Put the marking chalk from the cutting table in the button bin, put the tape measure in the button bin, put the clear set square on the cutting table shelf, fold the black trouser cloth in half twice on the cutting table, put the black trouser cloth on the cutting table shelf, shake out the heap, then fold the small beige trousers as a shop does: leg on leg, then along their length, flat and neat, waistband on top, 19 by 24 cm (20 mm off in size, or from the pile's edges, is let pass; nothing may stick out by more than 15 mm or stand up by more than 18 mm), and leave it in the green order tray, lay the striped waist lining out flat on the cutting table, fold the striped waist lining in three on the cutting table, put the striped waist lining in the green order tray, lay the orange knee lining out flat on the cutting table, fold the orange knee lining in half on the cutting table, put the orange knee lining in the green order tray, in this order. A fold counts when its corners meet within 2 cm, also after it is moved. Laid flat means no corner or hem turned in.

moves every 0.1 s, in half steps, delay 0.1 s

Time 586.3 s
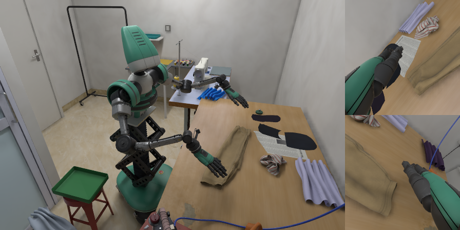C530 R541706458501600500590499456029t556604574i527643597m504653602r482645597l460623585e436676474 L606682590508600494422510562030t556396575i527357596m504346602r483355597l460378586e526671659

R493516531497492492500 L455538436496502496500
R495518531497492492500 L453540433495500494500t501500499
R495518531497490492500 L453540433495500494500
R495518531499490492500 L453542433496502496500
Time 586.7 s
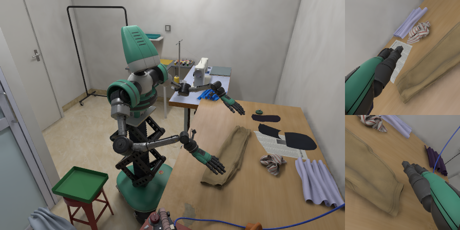C530 R541710465507600498592493462029t556604574i527643597m504653602r482645597l460623585e431679475 L596691577511599491423514562029t556396574i527357596m504346602r483355597l460378586e522677657

R495518531499492492500 L455542434496502496500t499500500
R495518531497492492500 L455540434495502494500
R495518533497492492500 L453540433
R495516533499490492500 L453540433498500496500
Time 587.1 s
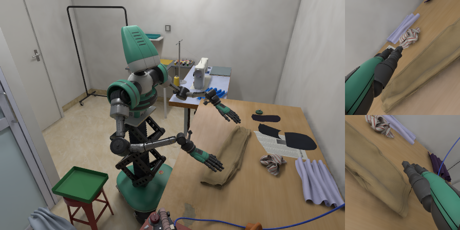C530 R540714471513599496594486468029t556604574i527643597m504653602r482645597l460623585e427681476 L587700563514598488424518563029t555396574i527357596m504346602r483355597l460378586e518683652

R495518531499490492500 L453540433495500494500
R495518531497492490500 L453540435495502494500
R495518531497492490500 L453542435495502494500
R495518531497490492500 L455542434495502494500
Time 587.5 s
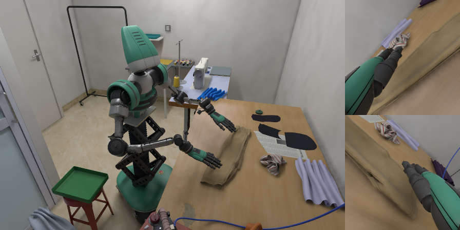C530 R539718478520598496595480474029t556604574i527643597m504653602r482645597l460623585e423683478 L577708548517597486425522563030t555396574i527357596m504346602r483355597l460378586e514690645

R495518531497490492500e484502504 L455542432
R495518531497492492500 L455540432496500496500
R495520531499492492500 L455540434495500494500e478518462
R495522531499492492500 L455542436495502494500
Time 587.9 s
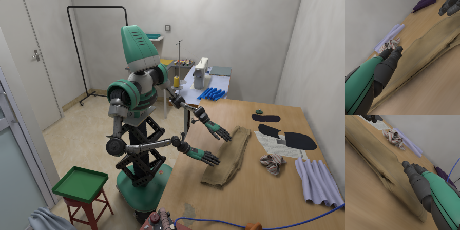C530 R539722484526597495595474481029t556604574i527643597m504653602r482645597l460623585e419684479 L567718534520596483426527562030t555396574i527357596m504346602r483355597l460378586e508695636

R496536523497494494500 L465552451
R499564512 L481572476
R500574504 L493578495
R500562500 L500562502
